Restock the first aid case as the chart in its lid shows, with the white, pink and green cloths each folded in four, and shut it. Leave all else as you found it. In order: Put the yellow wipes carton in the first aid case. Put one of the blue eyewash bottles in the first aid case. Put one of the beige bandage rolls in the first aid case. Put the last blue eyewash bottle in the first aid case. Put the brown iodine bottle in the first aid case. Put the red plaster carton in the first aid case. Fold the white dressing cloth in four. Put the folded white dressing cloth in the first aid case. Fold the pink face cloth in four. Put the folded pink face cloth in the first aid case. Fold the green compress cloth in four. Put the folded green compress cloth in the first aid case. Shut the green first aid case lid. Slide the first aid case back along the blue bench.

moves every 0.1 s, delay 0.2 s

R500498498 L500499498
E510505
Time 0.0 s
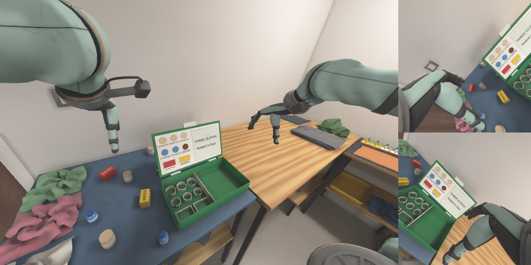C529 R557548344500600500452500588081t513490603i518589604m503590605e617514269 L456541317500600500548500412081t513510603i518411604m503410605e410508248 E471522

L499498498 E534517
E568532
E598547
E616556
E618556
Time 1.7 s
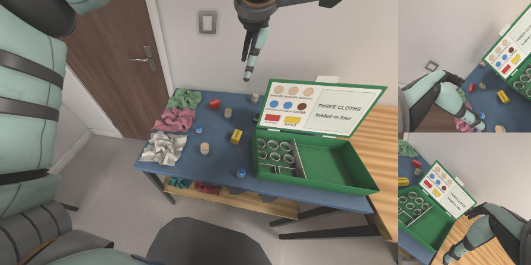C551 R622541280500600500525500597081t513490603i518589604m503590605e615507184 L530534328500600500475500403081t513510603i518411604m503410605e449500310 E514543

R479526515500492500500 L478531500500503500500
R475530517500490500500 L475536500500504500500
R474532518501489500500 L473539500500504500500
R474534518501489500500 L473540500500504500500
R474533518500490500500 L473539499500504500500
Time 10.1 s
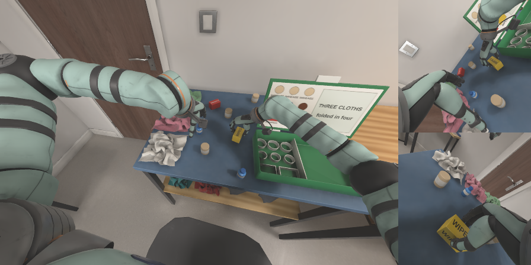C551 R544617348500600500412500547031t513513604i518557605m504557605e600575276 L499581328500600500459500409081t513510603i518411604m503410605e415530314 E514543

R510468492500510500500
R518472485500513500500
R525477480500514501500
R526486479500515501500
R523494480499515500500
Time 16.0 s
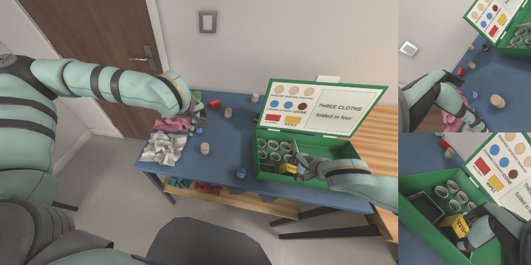C551 R588621304500600498520502598031t514513604i517557605m503556606e634562229 L499581329500600500459500409081t513510603i518411604m503410605e415531314 E514543

R500498499496499497500
R499499499497500495500
R498500499498500494500
R498500499498500494500
R498501499498500493500
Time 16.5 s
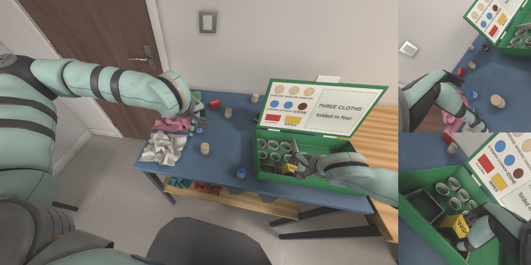C551 R588621304504600492519507598031t512513604i517557605m503557606e634561231 L499581329500600500459500409081t513510603i518411604m503410605e415531314 E514543

R497502499499500494500
R497501499499500495500
R497501499499500496500
R497502500499500497500
R499498499500500500500
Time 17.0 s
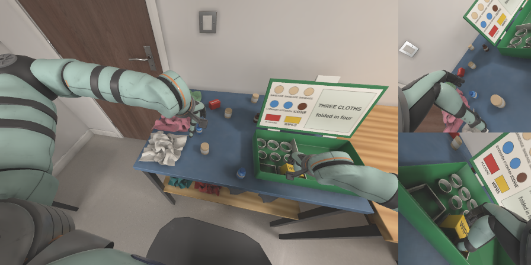C551 R588622304515598489520508598031t512513604i517556605m503557606e632564236 L499581329500600500459500409081t513510603i518411604m503410605e415531315 E514543

hold
hold
hold
Rt502513498i500493498
hold
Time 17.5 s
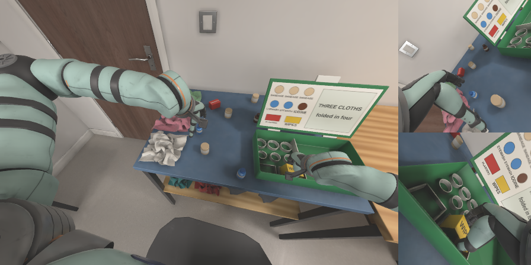C551 R588622304515598489520508598031t512513604i517556605m503556606e632564237 L499581329500600500459500409081t513510603i518411604m503410605e415531314 E514543

Rt502510499i500494499m500496499
R500499500t500504500i500498500m500498500
Rt499500500i500501500m500501500
Rt499499500i500501500m500501500
Rt500498500i500502500m500502500
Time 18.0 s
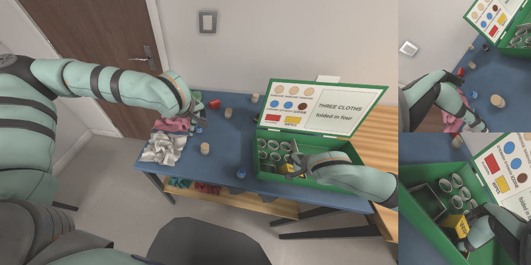C551 R588622304515598489520508598033t512512605i518557605m503557606e632564237 L499581329500600500459500409081t513510603i518411604m503410605e415531314 E514543

Rt500498500i500502500m500503500
Rt500496500i500506500m500506500
Rt500497500i500507500m500508500
Rt500499500i500506500m500506499
Rt501500500
hold
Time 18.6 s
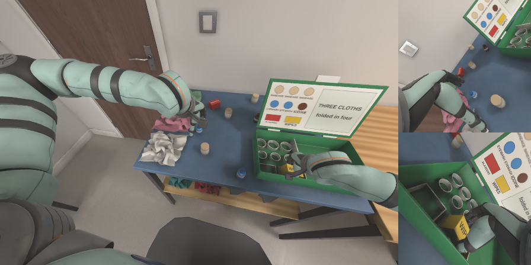C551 R588622304515598489520508598042t512509605i518563605m503563606e632564237 L499581329500600500459500409081t513510603i518411604m503410605e415531314 E514543

hold
hold
R500498500
hold
hold
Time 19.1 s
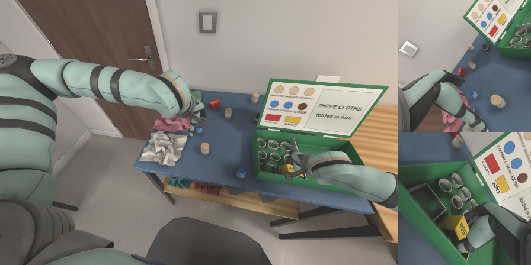C551 R588622304515598489520508598045t513509605i518566605m503566605e632564237 L499581329500600500459500409081t513510603i518411604m503410605e415531314 E514543

R499499499t500501500
Rt500502500
Rt500503500
R499497499
R499491500
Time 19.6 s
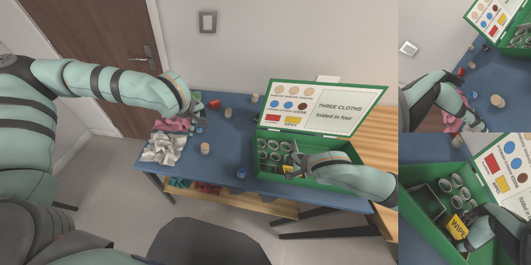C551 R588622304515598489520508598044t513509605i518566605m503566605e632564237 L499581329500600500459500409081t513510603i518411604m503410605e415531314 E514543

R499484500
R498477501500499501500
R498472501501498502500
R497469502503497505500
R496470502505495507500
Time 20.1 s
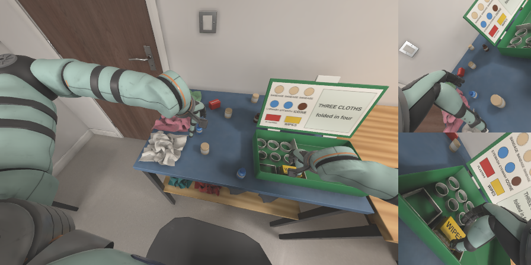C551 R588616305515598489519508598042t513511605i518566605m503566605e633561237 L499581329500600500459500409081t513510603i518411604m503410605e415531314 E514543

R496475502505494508500
R496481502504495507500
R497487502503496505500
R497492501502497503500
R498495500501499502500
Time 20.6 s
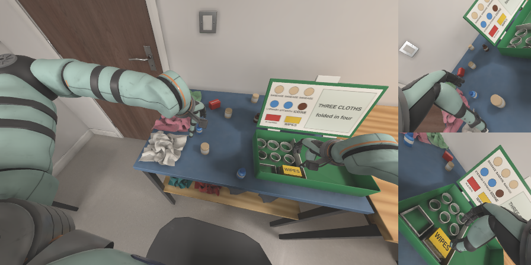C551 R586602307504600497510502599042t513512605i518566605m503566605e635552232 L499581329500600500459500409081t513510603i518411604m503410605e415531315 E514543

R499497499501500501500
hold
R499499499
R498499499i500501500m500501500
R491499498
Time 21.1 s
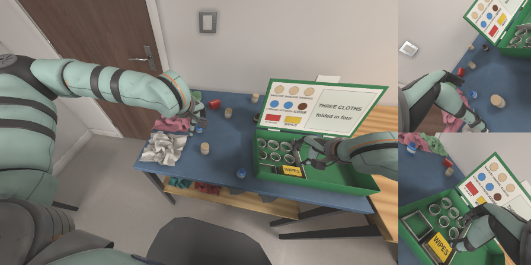C551 R585600307500600500508500600042t513512605i518566605m503566605e635551230 L499581329500600500459500409081t513510603i518411604m503410605e415531314 E514543

R481498497t500498500i500503500m500502500
R470498496500499500500m500502500
R463499495
R460499494500499500500t500497500i500502500m500503500
R458499494
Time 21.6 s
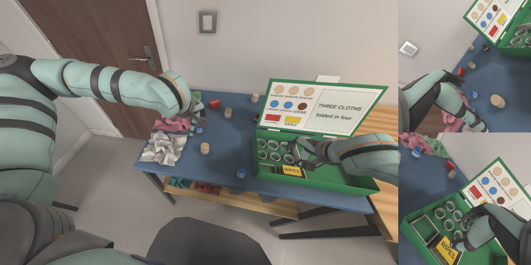C551 R577600306500600500507500600045t513511605i518568605m503568605e634554236 L499581329500600500459500409081t513510603i518411604m503410605e415531315 E514543

R460500495500499500500t500496500i500503500m500503500
R463500496500498500500t500498500i500502500
R466500497t500496500i500504500m500504500
R469501497t500498500i500502500m500502500
R471508498500499501500t500498500i500502500m500502500
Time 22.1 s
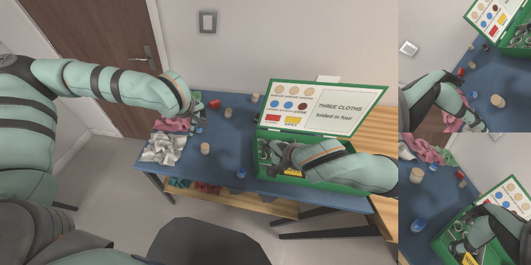C551 R556601304501600500505500600052t513507605i518571605m503571605e625561255 L499581329500600500459500409081t513510603i518411604m503410605e415531314 E514543

R473518499i500501500
R481527500t500499500
R490533500
R496532498
R499526498
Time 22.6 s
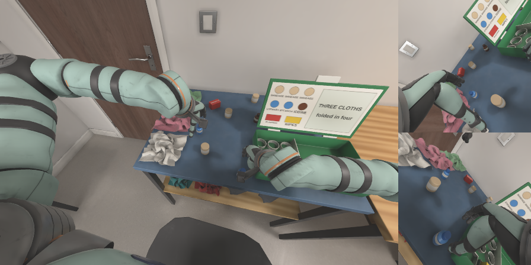C551 R541609304500600500504500600057t513505605i518574605m503574605e614570267 L499581329500600500459500409081t513510603i518411604m503410605e415531314 E514543

R500519499
R500513499
R500507499
hold
hold
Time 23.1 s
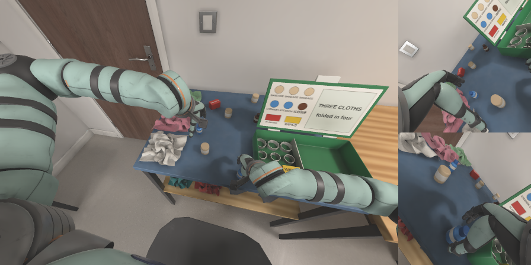C551 R540623304500600500504500600057t513504605i518574605m503574605e612580263 L499581329500600500459500409081t513510603i518411604m503410605e415531314 E514543

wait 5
Rt500504500i500496500m500495500
hold
Rt500504500i500496500m500495500
Rt500504500i500496500m500495500
Rt500504500i500495500m500495500
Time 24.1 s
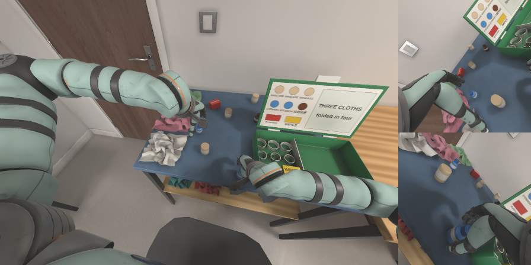C551 R540623304500600500504500600052t513507605i518571605m503571605e612580263 L499581329500600500459500409081t513510603i518411604m503410605e415531314 E514543

Rt500504500i500495500m500495500
Rt500504500i500495500m500495500
Rt500504500i500495500m500495500
Rt500504500i500494500m500495500
Rt500504500i500494500m500495500
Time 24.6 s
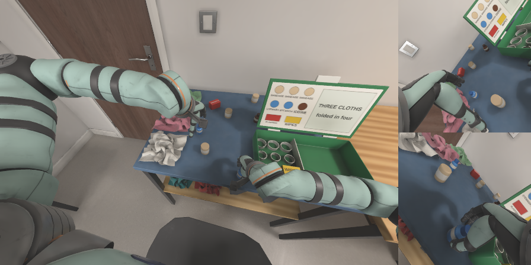C551 R540623304500600500504500600040t513512605i518565606m503564605e612580263 L499581329500600500459500409081t513510603i518411604m503410605e415531314 E514543

Rt500505500i500494500m500495500
Rt500505500i500494500m500495500
Rt500505500i500494500m500495500
Rt500501500i500494500m501500500
Rt500505499i500497499m500499500
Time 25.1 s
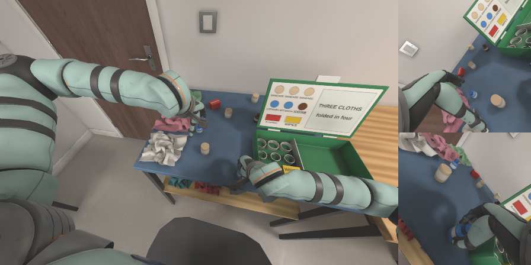C551 R540623304500600500504500600027t513517605i518557606m503557605e612580263 L499581329500600500459500409081t513510603i518411604m503410605e415531314 E514543

Rt500510498i500496498m500498499
hold
Rt501510498i499494498m500496499
hold
hold
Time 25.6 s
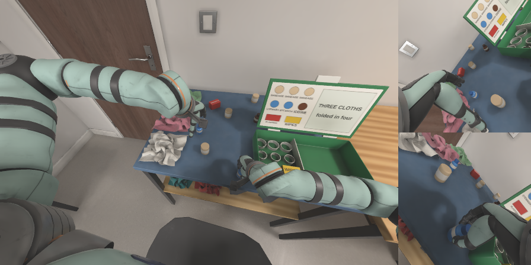C551 R540623304500600500504500600024t513519605i518555605m503556605e612580263 L499581329500600500459500409081t513510603i518411604m503410605e415531314 E514543

R500490499
R500481499
R500473499
R501467499
R505462501
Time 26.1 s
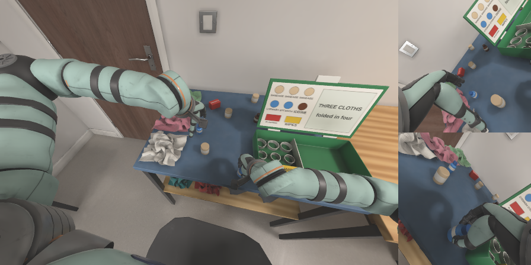C551 R540620304500600500504500600024t513519605i517555605m503556605e612578264 L499581329500600500459500409081t513510603i518411604m503410605e415531314 E514543

R511461504
R519471507500501500500t500511498i500493499
R526484510t500512497i500492498m501495498
R533493513500502499500
R537497515500503499500
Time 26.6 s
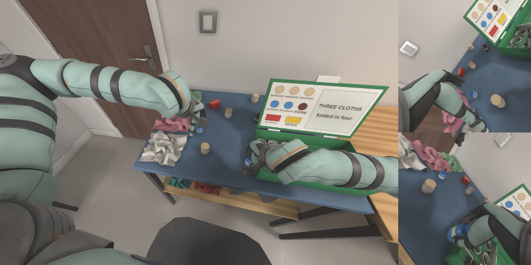C551 R545602306500600500504500600024t513519605i518555605m503556606e617565265 L499581329500600500459500409081t513510603i518411604m503410605e415531314 E514543

R539499517500503500500
R539500518500503500500
R537501516501503500500
R535503514
R531512512500501499500
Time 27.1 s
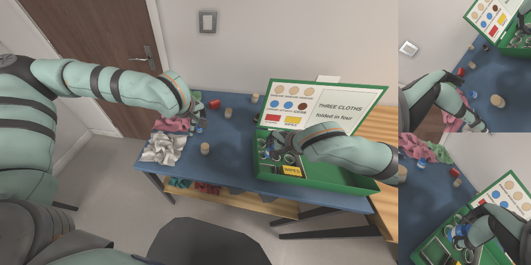C551 R565601315500600499509501600024t513519604i518554605m504555605e627561252 L499581329500600500459500409081t513510603i518411604m503410605e415531314 E514543

R525522510500501499500
R514526506
R504524501
R499518499t501511498i499494498
R498512499t501509499i499495499m500496499
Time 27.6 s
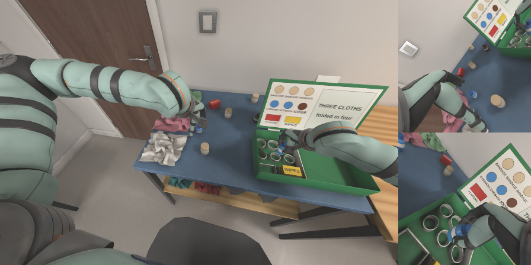C551 R580610321500600499511501599024t513519604i518554605m504555605e629564244 L499581329500600500459500409081t513510603i518411604m503410605e415531314 E514543

R499506499
Rt501510498i500495499
hold
hold
R499500499
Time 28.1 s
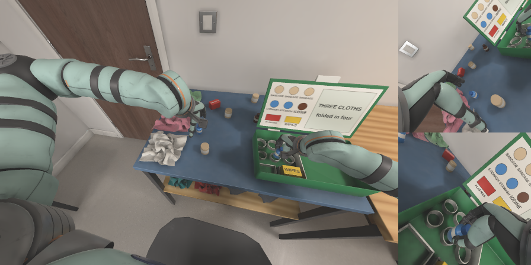C551 R580616321500600500511500599024t513518605i518555606m504555605e629568244 L499581329500600500459500409081t513510603i518411604m503410605e415531314 E514543

R499502499
R499503499
R499504499
R499504499
R499504499
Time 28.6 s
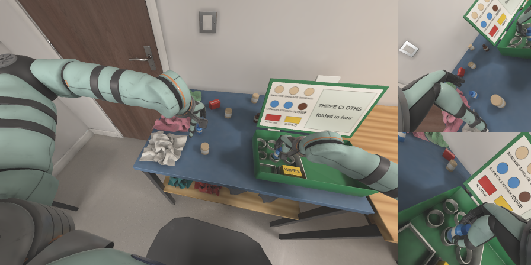C551 R580618321500600500511500599024t513519605i518555606m504555606e629569244 L499581329500600500459500409081t513510603i518411604m503410605e415531314 E514543

R499504499
R500504500
R500504500
R500504499
R499503499
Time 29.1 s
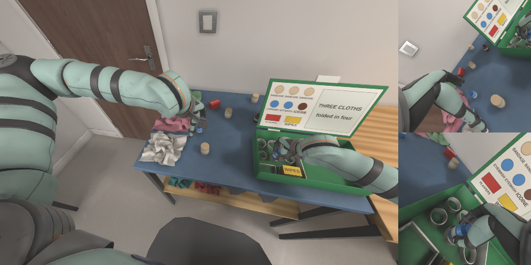C551 R580621322500600500511500599024t513519605i518555606m504555606e628571243 L499581329500600500459500409081t513510603i518411604m503410605e415531314 E514543

R499501499
hold
hold
Rt501506499i500496499m500497499
Rt500501500i500499500m500499500
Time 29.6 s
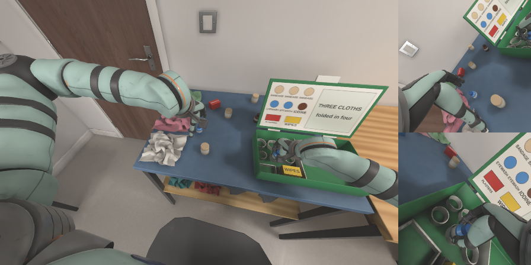C551 R580623322500600500511500599024t513518605i518555606m503555605e628572243 L499581329500600500459500409081t513510603i518411604m503410605e415531314 E514543

Rt500499500i500501500m500501500
Rt500499500i500502500m500502500
Rt500498500i500502500m500503500
Rt500498500i500503500m500503500
Rt500494500i500509500m500508500
Rt500493500i500511500m500510500
Rt500496500
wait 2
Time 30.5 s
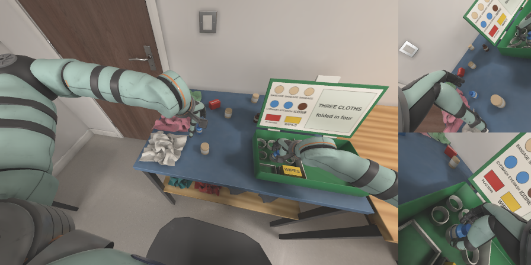C551 R580623322500600500511500599039t513512605i518564606m503564606e628572243 L499581329500600500459500409081t513510603i518411604m503410605e415531314 E514543

hold
hold
Rm500499500
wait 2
R500489499 L493499504
R500479499 L485499510
R499471499 L477498515
R497467499500499500500t500498500i499502500m500502500 L471499520
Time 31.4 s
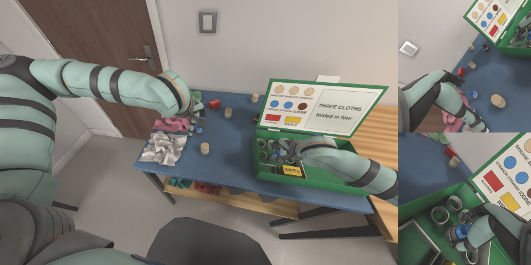C551 R580621321500600500511500599045t513511605i518568606m503567606e628571243 L498581329500600500459500409081t513510603i518411604m503410605e414531314 E514543

R487464501500495500500 L467499524
R477466502500490500500t500498500m500503500 L465499525
R469476503501487499500t500498500i500502500m500503500 L465499526
R464487503502487497500t500497500i500503500m500503500 L465499526
R462495502502487495500 L465499526
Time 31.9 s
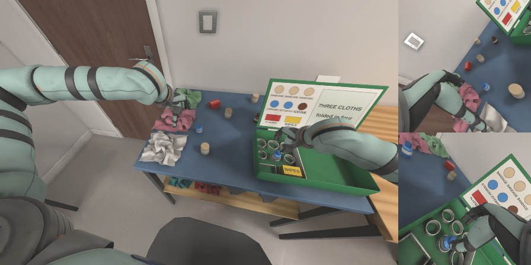C551 R575604322500600500503500600048t513509605i517570606m503569606e629563247 L483581341500600500459500409081t513510603i518411604m503410605e400532305 E514543

R462498502502487494500t500497500m500502500 L466499525
R462499502503487494500 L470499521
R461499501503487494500t500498500i500502500m500502500 L476498517
R460499501503487494500 L483498512
R460499501503487494500t500498500i500502500m500502500 L489498507
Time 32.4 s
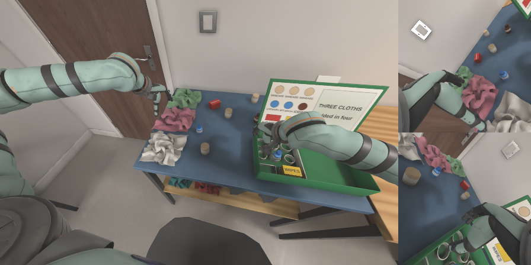C551 R555601324509599505478497598054t513506605i517572606m503573606e620565261 L464582355500600500459500409081t513510603i518411604m503410605e391533296 E514543

R461499501503487494500 L495499503
R461499501503487494500t500498500i500502500m500502500 L499499500
R462500502503487494500
R463500502503487494500t500498500i500502500m500502500
R465500502503487494500
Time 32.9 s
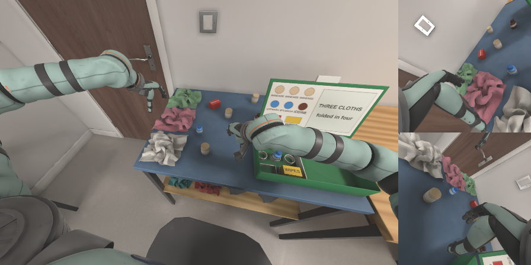C551 R533602326520597514454497589058t513504605i518575606m503575606e606567275 L459582360500600500459500409081t513510603i518411604m503410605e389533294 E514543

R466500503503488494500t500498500i500502500m500502500
R467502504502489495500
R469506506502491496500
R475519507501495498500
R481530507
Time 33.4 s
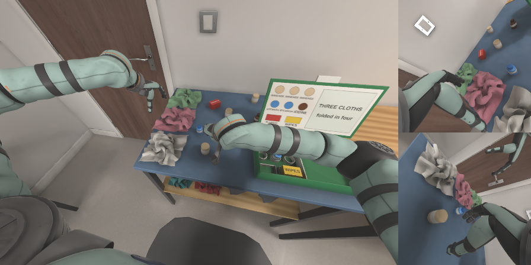C551 R513603329527593523435500576063t513502605i518577606m503577606e589568285 L459582360500600500459500409081t513510603i518411604m503410605e389533294 E514543

R490531504
R497527500501500501500
R501521498
R501514499
R501506499
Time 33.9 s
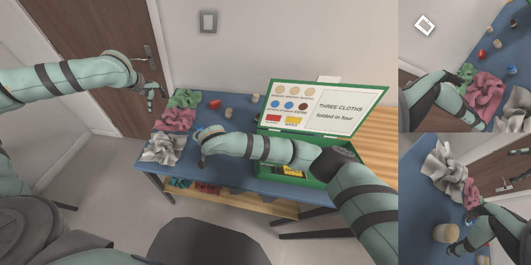C551 R504617332528593526431500573064t513501605i518578606m503578606e581576285 L459582360500600500459500409081t513510603i518411604m503410605e390533294 E514543

hold
hold
hold
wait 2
R501499499 L502498498
L503498498
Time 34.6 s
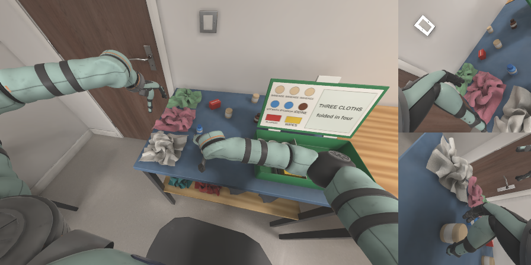C551 R505621332527593526431500573064t513501605i518578606m503578606e580578284 L459582360500600500459500409081t513510603i518411604m503410605e390533294 E514543

hold
R501498498
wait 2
Rt500503500i500498500m500495500
hold
Rt500503500
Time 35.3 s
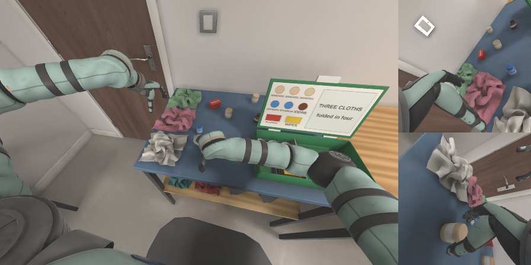C551 R505621332527593526431500573064t513501605i518578606m503578606e581578284 L459582360500600500459500409081t513510603i518411604m503410605e390533294 E514543

Rt500503500i500498500m500495500
Rt500503500m500495500
Rt500503500i500498500m500495500
Rt500503500m500495500
Rt500503500i500498500m500494500
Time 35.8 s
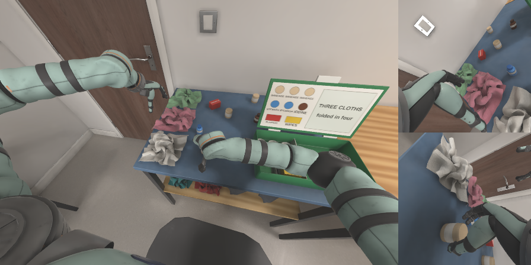C551 R505621332527593526431500573055t513505605i518575606m503570606e581578284 L459582360500600500459500409081t513510603i518411604m503410605e390533294 E514543

Rt500503500m500494500
Rt500503500i500498500m500494500
Rt500504500m500494500
Rt500504500i500498500m500494500
Rt500504500i500498500m500494500
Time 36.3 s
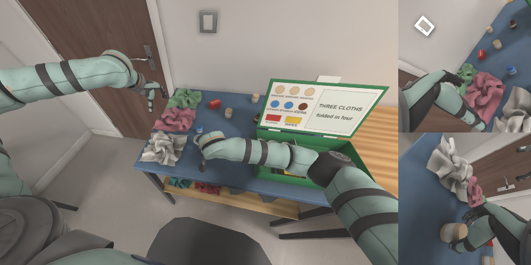C551 R505621332527593526431500573046t513509605i517573606m503562606e581578284 L459582360500600500459500409081t513510603i518411604m503410605e390533294 E514543

Rt500504500m500494500
Rt500504500i500497500m500494500
Rt500505499m500494499
Rt500505499i500497499m500493499
Rt499505500i500496500m500494500
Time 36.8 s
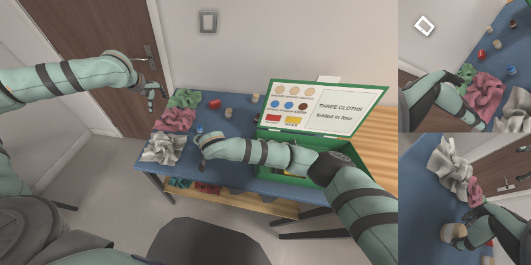C551 R505621332527593526431500573035t513514605i517570606m503554606e581578284 L459582360500600500459500409081t513510603i518411604m503410605e390533294 E514543

Ri500495500m500494500
Rt499504500i500495500m500494499
Rt500505500i500494500m500493499
Rt500506500i500494500m500493499
Rt500506500i500494500m501493499
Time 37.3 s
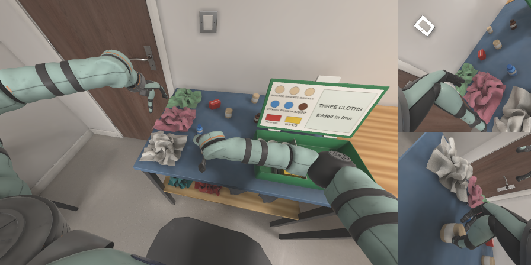C551 R505621332527593526431500573024t513519605i517564606m503546606e581578284 L459582360500600500459500409081t513510603i518411604m503410605e390533294 E514543

Rt500507500i500494500
Rt499508499i500494499
Rt499504499i500494500m500497498
Ri500494500
hold
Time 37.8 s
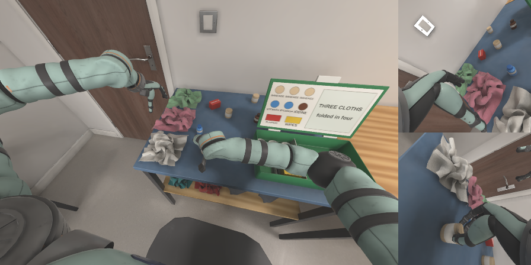C551 R505621332527593526431500573014t514522606i517555606m504543607e581578284 L459582360500600500459500409081t513510603i518411604m503410605e390533294 E514543

Ri500493499
Ri500493499
hold
Ri500494500
Ri500494499
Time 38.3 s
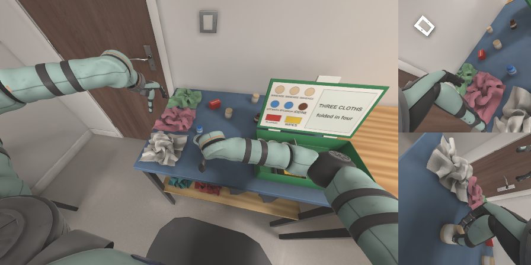C551 R505621332527593526431500573012t513521605i517548606m503543606e581578284 L459582360500600500459500409081t513510603i518411604m503410605e390533294 E514543

Ri500493499
Rt500507499i500496499
Rt500512498i499494498m501496498
Rt501517496i499491496m501494497
Rt501518495i499489496m501493497
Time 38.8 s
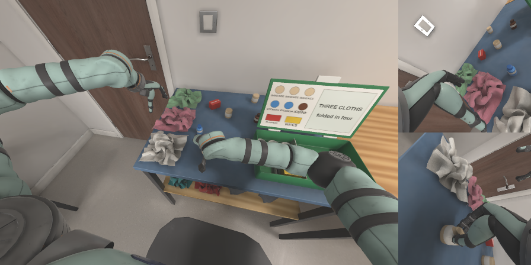C551 R505621332527593526431500573011t513520605i518544606m503543606e581578284 L459582360500600500459500409081t513510603i518411604m503410605e390533294 E514543

hold
Rt501517495
Rm500492496
Ri498490496
hold
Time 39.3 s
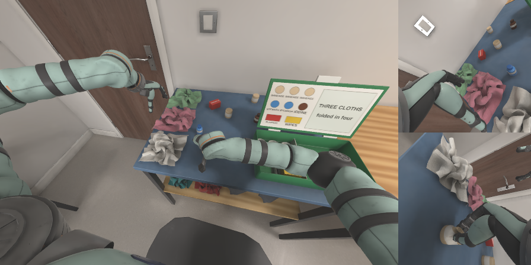C551 R505621332527593526431500573007t513523605i518543606m504542607e581578284 L459582360500600500459500409081t513510603i518411604m503410605e390533294 E514543

Rt501516496i499492497m500494497
Rt500510497i501500499m500502498
Rt500502499i501511501m500510499
Rt500499499i500513500m501512499
Ri499513499m501512499
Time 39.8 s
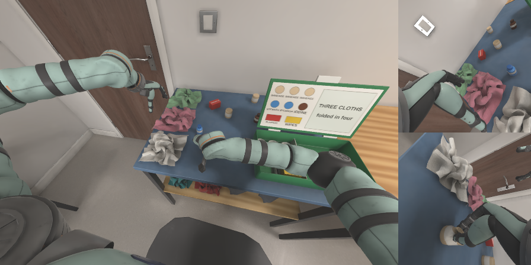C551 R505621332527593526431500573008t513523605i518544606m503542606e581578284 L459582360500600500459500409081t513510603i518411604m503410605e390533294 E514543

Ri499508498m501510499
Ri500503499m500505500
Ri500499500m500501500
Rm500498500
Rm500498500
